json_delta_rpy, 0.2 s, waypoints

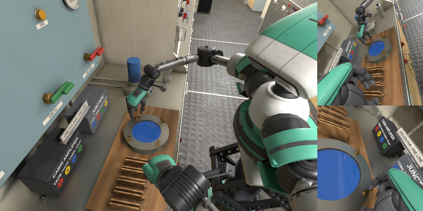R 536 -142 61, -1 0 -100, 64 77 0, 22, tips 15 21 124, 15 74 126, 6 43 74, -10 40 66, -21 39 59. L 364 255 220, 0 0 -100, -46 89 0, 25, tips 15 -27 124, 23 -67 126, 6 -68 125, -10 -40 66, -22 -39 59. Base. Camera 366 493 722, 8 -73 -68, -99 -14 4

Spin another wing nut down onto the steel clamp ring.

{"right": {"position": {"x": 2.0, "y": -8.4, "z": -0.3}, "rotation": {"roll": -0.1, "pitch": 0.0, "yaw": -0.2}, "thumb": {"thumb_x": 0.1, "thumb_y": -0.6, "thumb_z": 0.0}, "index": {"index_x": -1.0, "index_y": -1.2, "index_z": 0.1}, "middle": {"middle_x": -0.3, "middle_y": 0.3, "middle_z": -0.1}, "ring": {"ring_x": -0.1, "ring_y": 0.0, "ring_z": -0.1}, "little": {"little_x": 0.3, "little_y": 0.0, "little_z": 0.0}}, "left": {"position": {"x": 0.5, "y": -0.3, "z": -0.1}, "thumb": {"thumb_x": 0.1, "thumb_y": 0.1, "thumb_z": 0.0}, "index": {"index_x": 0.4, "index_y": -0.2, "index_z": -0.3}, "middle": {"middle_x": 0.0, "middle_y": -0.1, "middle_z": -0.1}, "ring": {"ring_x": -0.1, "ring_y": -0.8, "ring_z": -0.6}, "little": {"little_x": 0.2, "little_y": 0.0, "little_z": 0.1}}, "base": {"forward": -0.1, "left": -0.1, "turn_left": 0.0}}
